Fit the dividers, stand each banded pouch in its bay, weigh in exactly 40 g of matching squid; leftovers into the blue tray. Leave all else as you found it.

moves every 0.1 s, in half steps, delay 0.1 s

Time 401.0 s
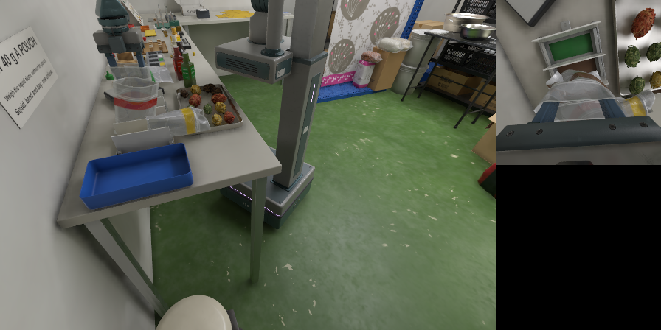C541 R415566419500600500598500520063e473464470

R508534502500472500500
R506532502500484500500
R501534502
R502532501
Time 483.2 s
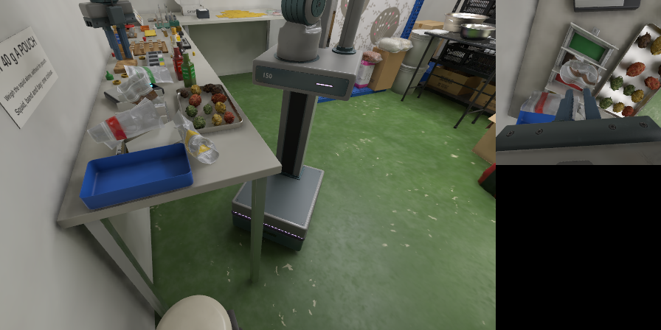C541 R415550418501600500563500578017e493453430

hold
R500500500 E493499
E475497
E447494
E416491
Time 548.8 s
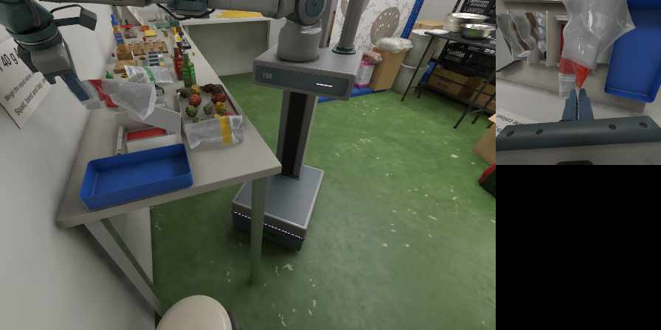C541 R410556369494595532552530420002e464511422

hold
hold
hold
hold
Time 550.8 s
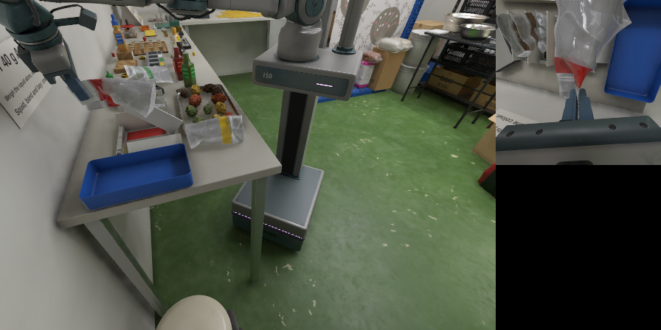C541 R410556369494595532552530420002e464511422

hold
hold
hold
hold
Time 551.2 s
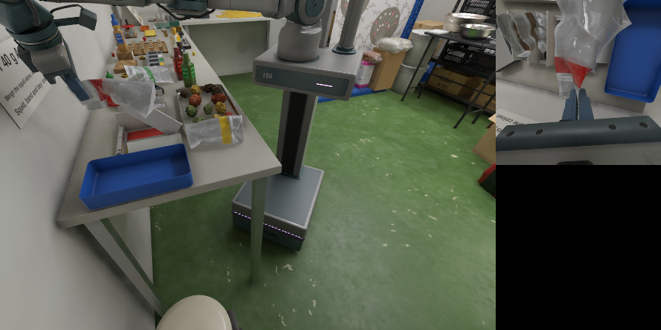C541 R410556369494595532552530420002e464511422

hold
hold
hold
hold
hold
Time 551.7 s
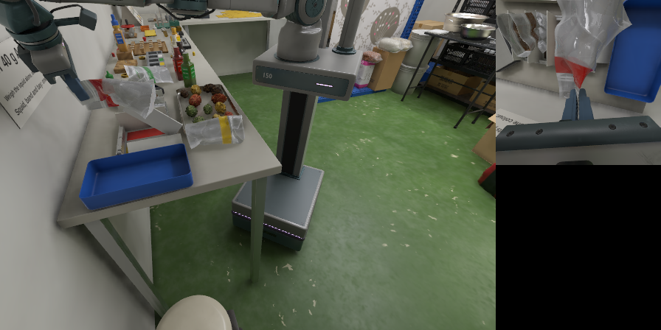C541 R410556369494595532552530420002e464511422

hold
hold
hold
hold
hold
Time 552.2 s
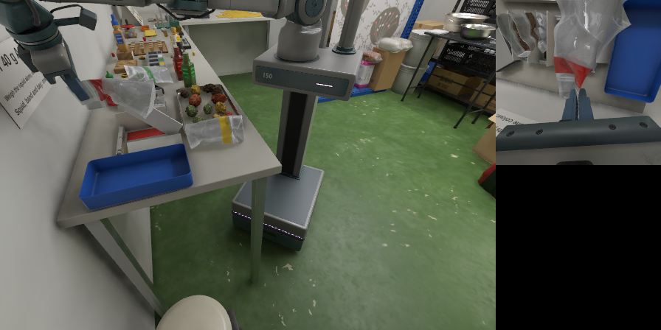C541 R410556369494595532552530420002e464511422

hold
hold
hold
hold
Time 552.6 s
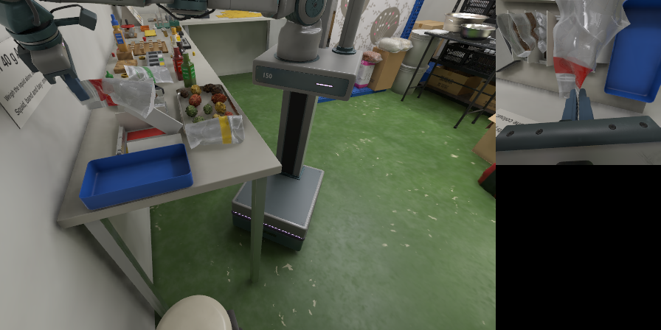C541 R410556369494595532552530420002e464511422

hold
hold
hold
hold
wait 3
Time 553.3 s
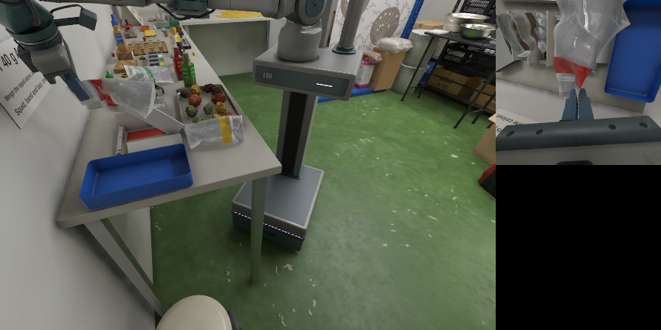C541 R410556369494595532552530420002e464511422

hold
hold
hold
hold
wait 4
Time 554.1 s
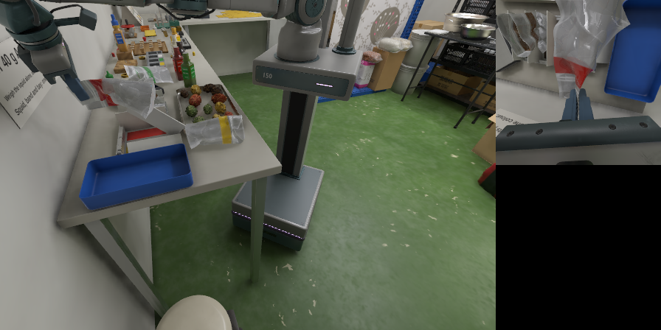C541 R410556369494595532552530420002e464511422

hold
hold
hold
hold
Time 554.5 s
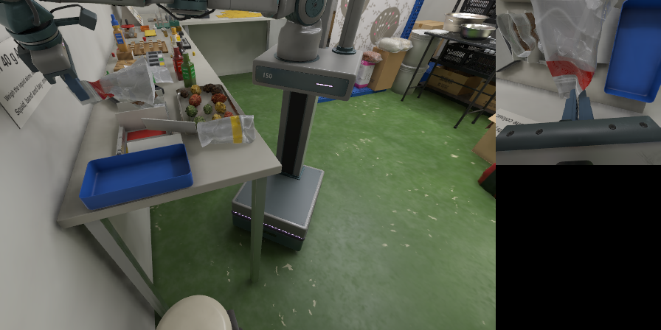C541 R410556369494595532552530420002e464511422

hold
hold
hold
hold
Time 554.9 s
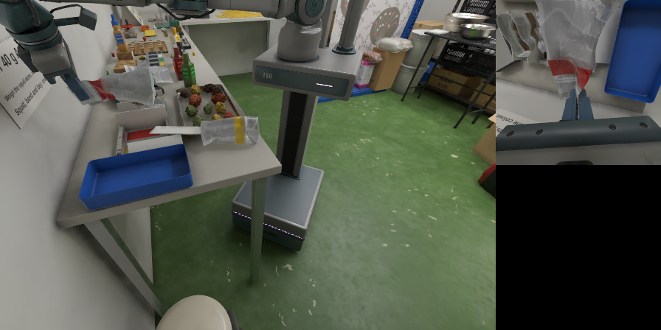C541 R410556369494595532552530420002e464511422

hold
hold
hold
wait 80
Re501490503
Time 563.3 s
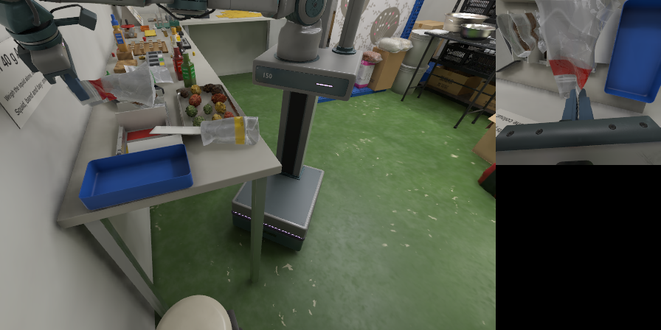C541 R410556369494595532552530420002e464511422

R500498500e503480503
Re506470502
R501496498e509468499
Re510468497
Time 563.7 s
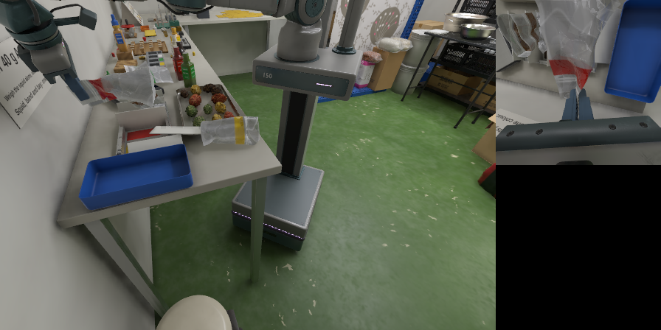C541 R410556369494595532552530420002e464508422

Re510470495
R498498499499500502500e510472497
Re512474496
R501498498e514476490
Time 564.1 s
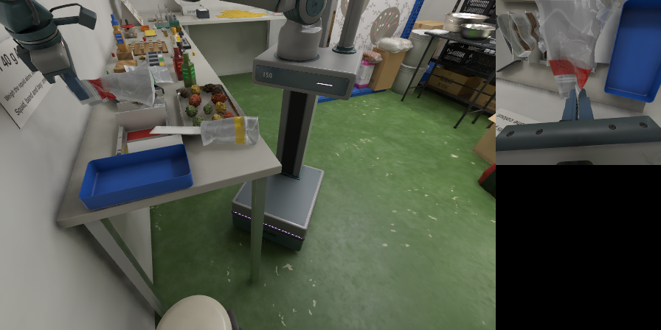C541 R410556369494595532552530420002e466501421

Re515476488
Re517476489
R501498498e517480487
Re516484485
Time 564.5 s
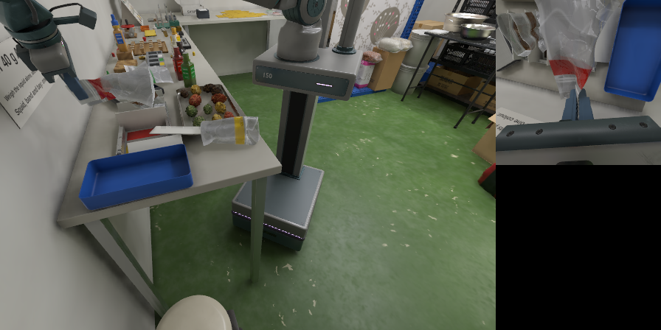C541 R410556369494595532551531420002e469496419

R501498498500498500500e516484485
Re518482485
Re520484482
R501498498e520488482
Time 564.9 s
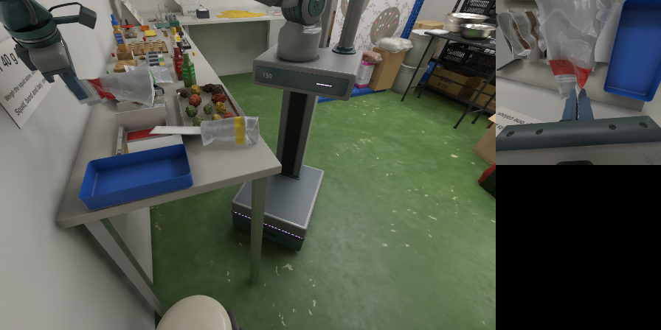C541 R410556369494595532552530420002e472493416

R501500496e522494480
Re517496483
hold
hold
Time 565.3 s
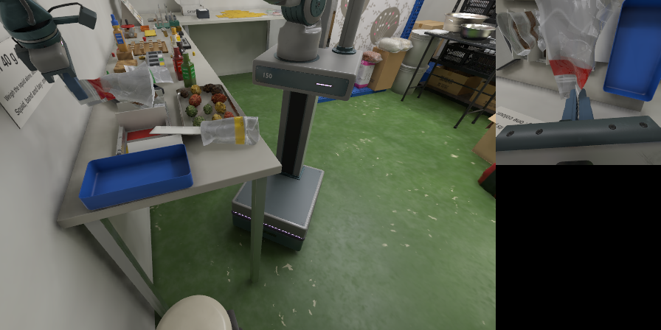C541 R410556369494595532551530420002e476491412

R499500502
hold
hold
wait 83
R504494495488494510500e506438530
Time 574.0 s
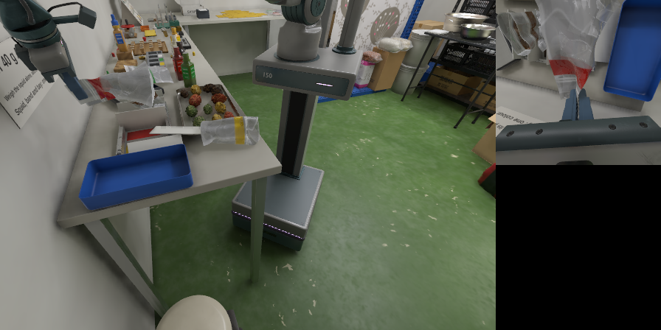C541 R410556369494595532551530420002e476491411

R509490488476488519500e512394560
R516480487469484525500e513384575
R517484483469484525500e508408576
R516488480469484525500e509424574
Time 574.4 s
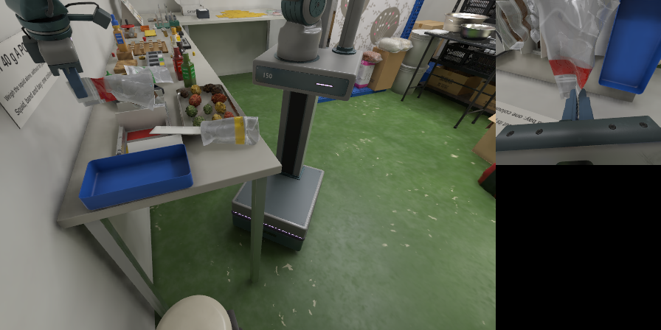C541 R412554368482597519554526420002e478475421

R518488481470484523500e515436563
R519488484470482523500
R519490484469482525500
R518492485469484525500
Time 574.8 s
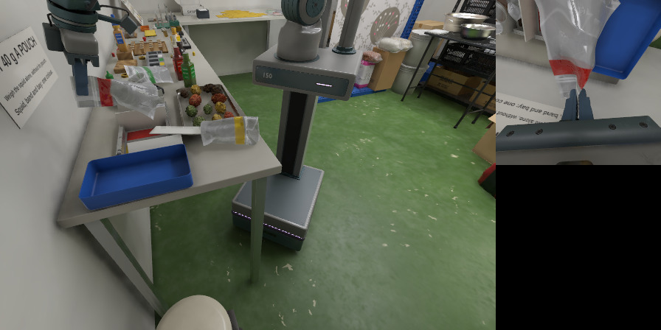C541 R415552364464593496559519421002e481461433

R518492485468484522500
R519492484469482521500
R518494485468480516500e549466488
R517496487474480512500
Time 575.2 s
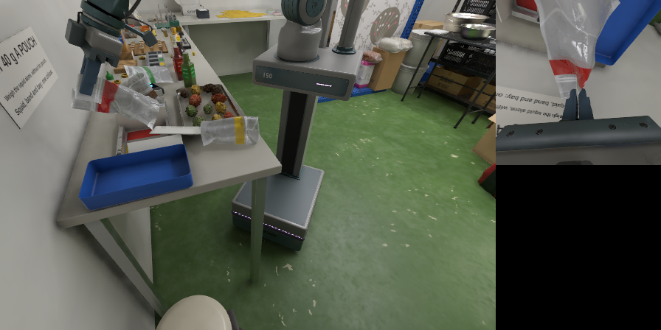C541 R419550361451583471565512425002e489452437

R514500490479484509500
R512502492482486508500e569494428
R517498489478484509500e568504425
R514492490472482511500e548510439
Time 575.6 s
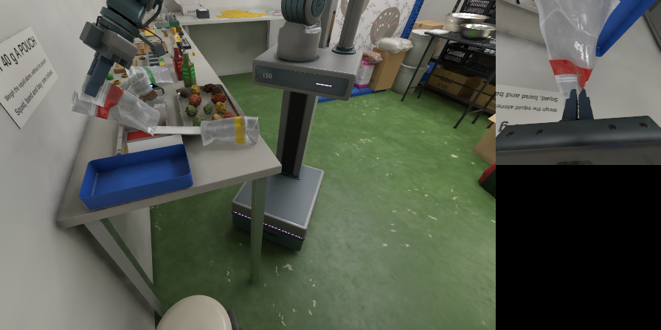C541 R422550359450573453573506432002e502448427

R514492490469478514500e525514456
R514494490468478516500e502518473
R517498494468478518500e485522482
R519498494468478516500
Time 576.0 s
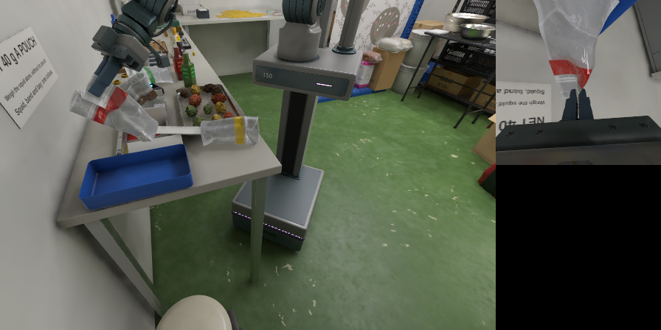C541 R424549357452559435580500441002e508451417

R521498495467478515500
R522500493467478515500
R524500494467478515500
R524500494467478514500
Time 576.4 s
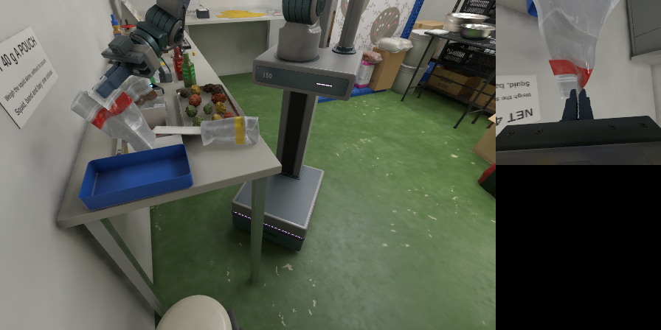C541 R429549356459534416589498455002e502456415

R523500496467478514500
R525500494467476515500
R520500497474480512500
R511500500485490505500
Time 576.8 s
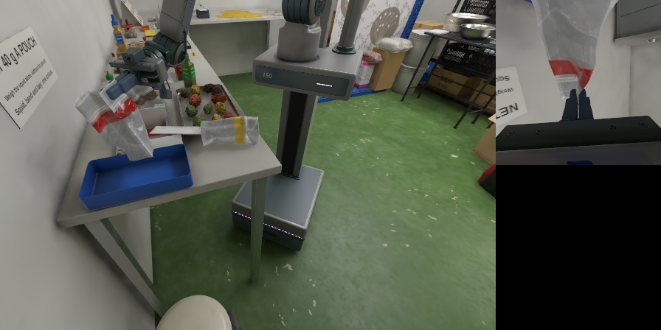C541 R434549354470510405595499470002e493466412

hold
hold
hold
hold
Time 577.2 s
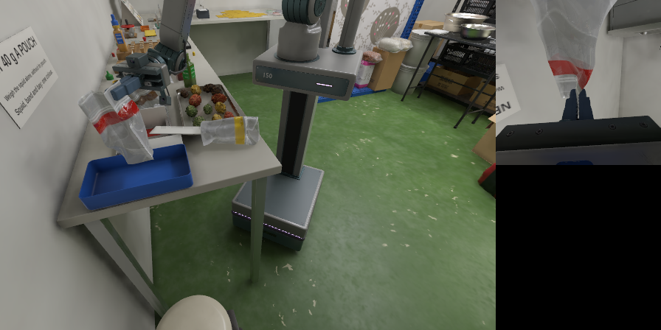C541 R435549354474503403597500474002e490469412

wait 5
R499500502
hold
hold
hold
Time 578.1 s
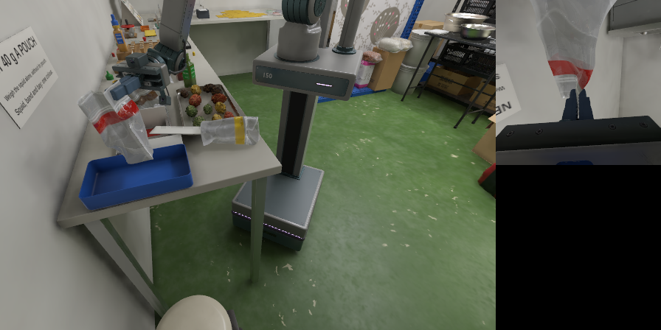C541 R435549354474503403597499474002e490469412

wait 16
R501500498
R500500500
R501500498
hold
R500500500
hold
hold
hold
hold
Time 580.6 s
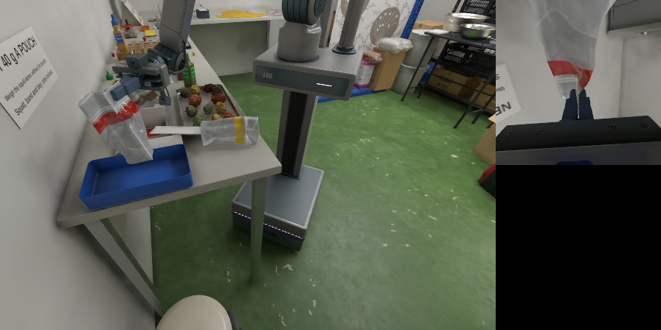C541 R435549354475503403597499474002e490469412

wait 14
Re489494519
Re476490536
R497498501e476490536
Re489494519
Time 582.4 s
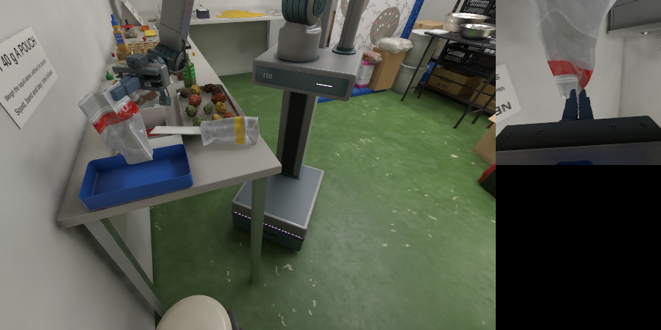C541 R435549354474503403597499474002e488468415

hold
hold
R502498501
hold
hold
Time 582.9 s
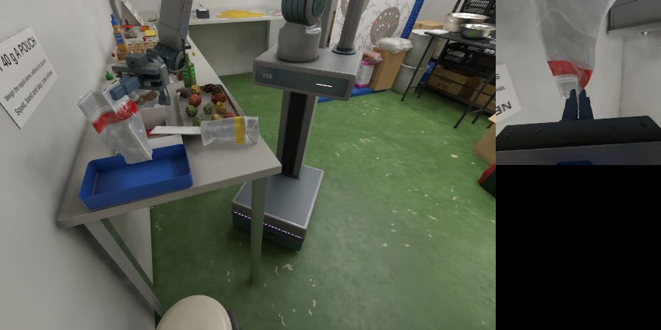C541 R435549354475504403597499475002e487467418

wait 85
R501502503
R514510507500492500500
R531520514500484500500
R538526518500480500500
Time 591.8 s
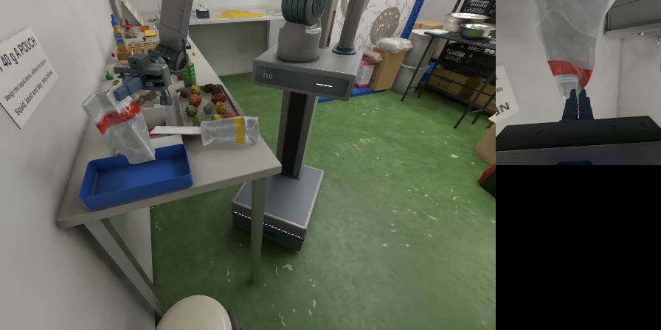C541 R437550355478504403598499478002e486468418

R540526519500480500500
R540524519500480500500
R536522518500482500500
R524514511500488500500
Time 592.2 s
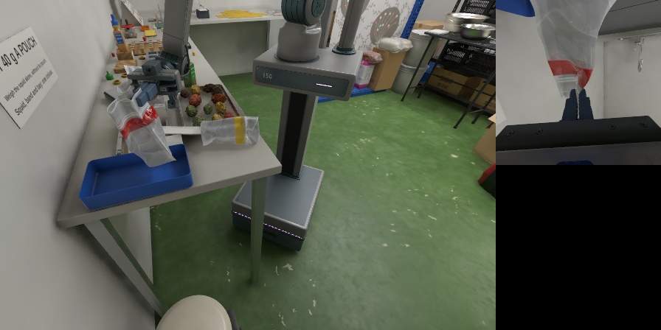C541 R445555359492503400600499492002e483471418

hold
R503500499
hold
hold
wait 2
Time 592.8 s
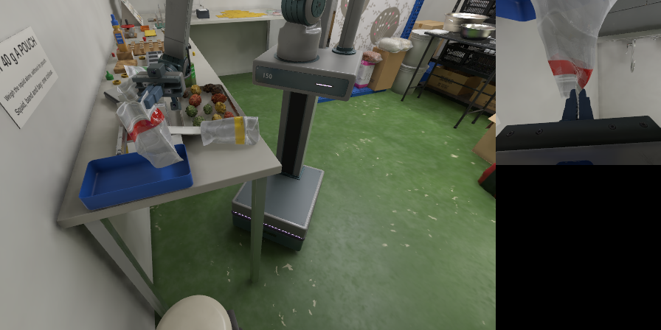C541 R447556360495503400600499495002e482473417

hold
hold
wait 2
R499500502
hold
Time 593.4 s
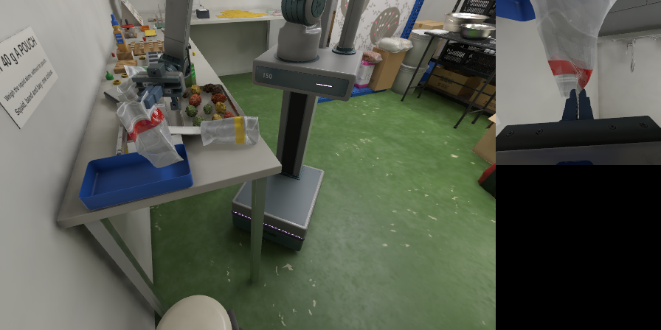C541 R447556360495503400600499495002e482473417

hold
hold
hold
hold
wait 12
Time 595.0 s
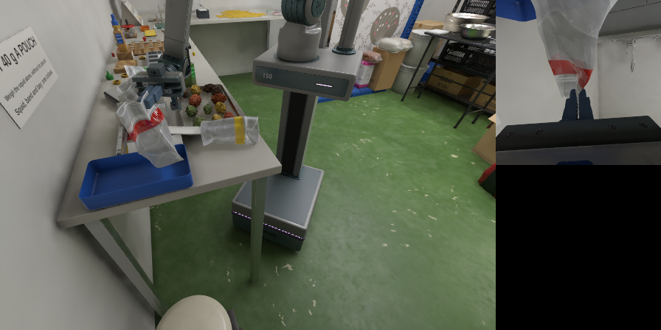C541 R447556360495503400600499495002e482473418

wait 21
R490506488504500501500
R482512479508500501500
R482522479508500501500
R490528486506500500500
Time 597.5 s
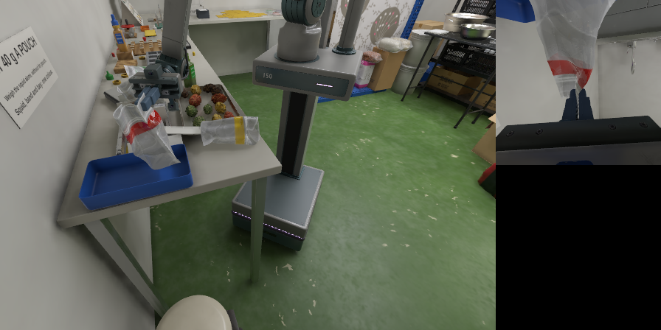C541 R445557358495506400600500495002e483473417

R496534494
R498534499
R499534502
R500532500
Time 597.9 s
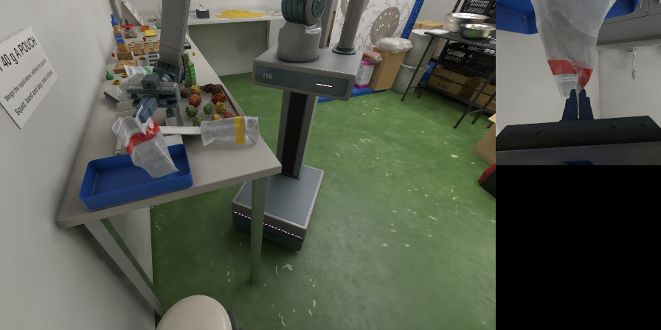C541 R444564356496509400600500496002e481478415

R500520500
hold
hold
hold
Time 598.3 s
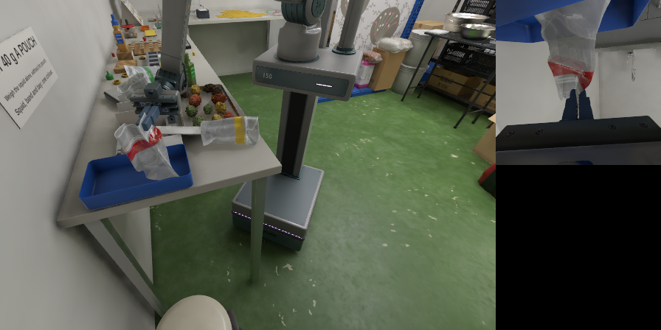C541 R444568356496509400600500496002e479482414

R500502500
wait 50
R499496497
R500492496500500500522
R500492496
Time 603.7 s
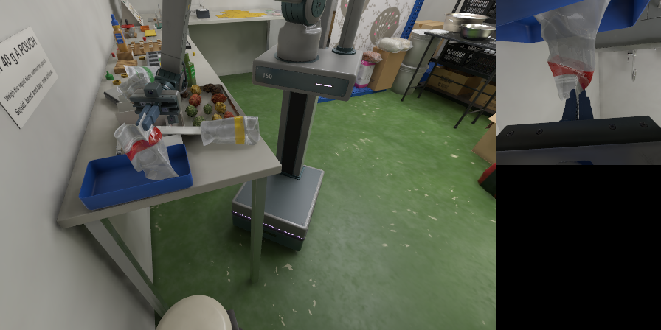C541 R444568356495509400600500495005e479482414

hold
hold
R500498500500500500526
hold
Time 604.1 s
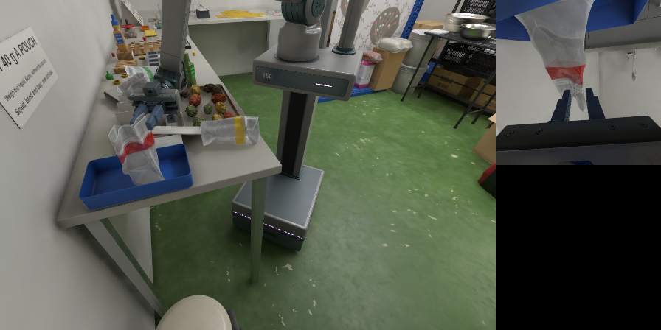C541 R444567355495509400600500495039e480481414

hold
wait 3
R503486516
R503470533
R500460545
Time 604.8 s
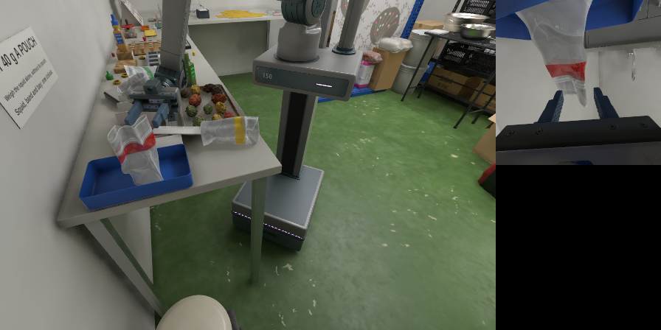C541 R444566356495509400600500495050e480480414

R502462546504500500500
R502468541518498498500
R504472540532496499500
R506476536540496500500
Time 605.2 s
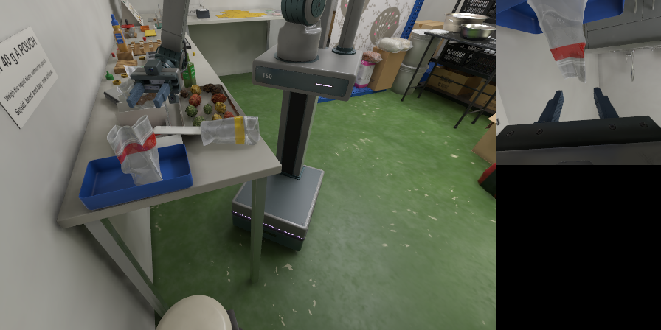C541 R444558366496516401600500496050e483471419

R505478538542496501500
R503482537543496499500
R503488539543496499500
R503496537542496501500
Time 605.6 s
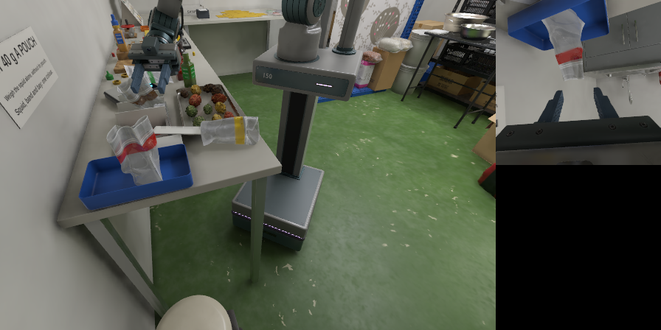C541 R445554374499544410600500498050e494457423

R503504533542496501500
R501508526542496501500
R501510522542496501500
R501512522542496503500
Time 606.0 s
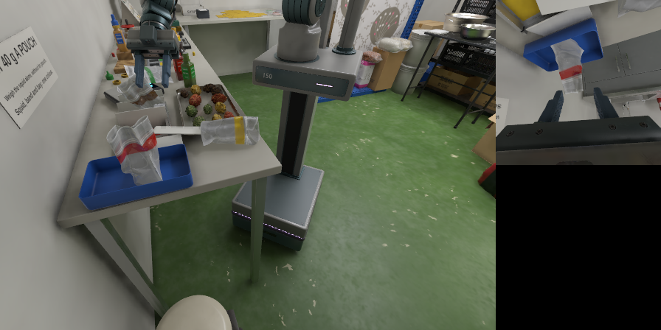C541 R446554381501568427600500501050e503449424

R501512522542496503500
R502514524544496503500e535500468
R502514524544496501500e535508462
R502516522542498501500e532514459
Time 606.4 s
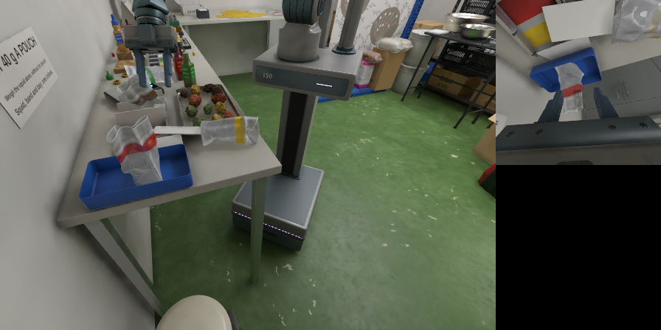C541 R446557386501587450600501505050e510448420

R500516523542498503500e531520456
R502516524542496503500
R501516526542496503500
R501516526542496503500
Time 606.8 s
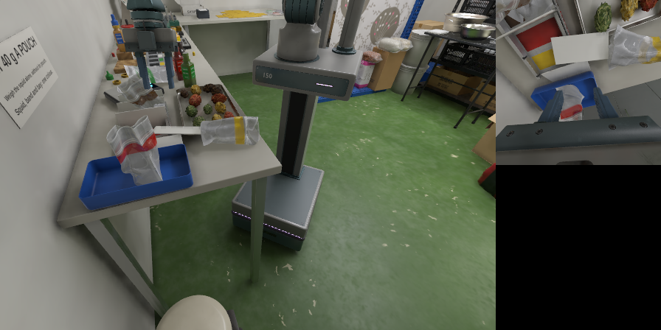C541 R446560390501597477600501507050e516451411

R500514523540498502500
R501510515527498502500
R500504506
hold
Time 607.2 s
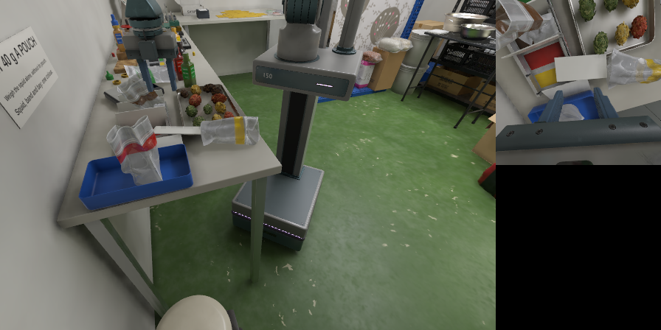C541 R446562394500600500600500509050e521458402

hold
R506510496500516506492
R509520493501530513500
R513526494502536518500e543516471
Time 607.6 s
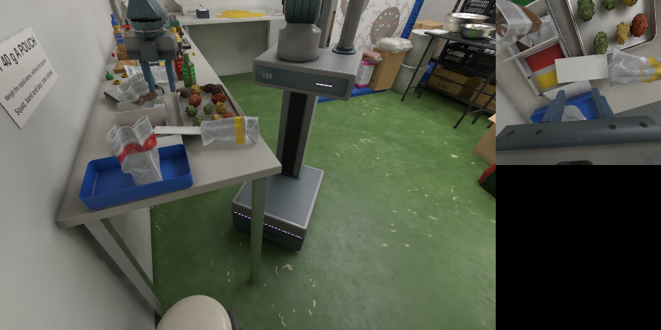C541 R446563394499600500600501506043e522458402

R513526494501536520500e548520469
R513526494499538519500e547522470
R513524494499538519500
R513524494502538518500
